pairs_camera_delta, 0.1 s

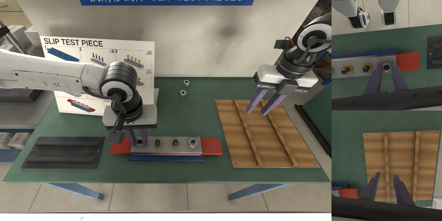R 321 -2 506, 0 61 79, 98 15 -11, 40. L -88 103 483, 0 61 80, -100 4 -3, 26. Base. Head 0 53. Camera 1315, 0 -61 -80

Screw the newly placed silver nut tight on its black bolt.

R: position x=+0 y=+0 z=+0 rotation rx=+0.1 ry=+0.0 rz=+0.0 | L: rotation rx=+0.0 ry=+17.0 rz=+22.3 grip=-26
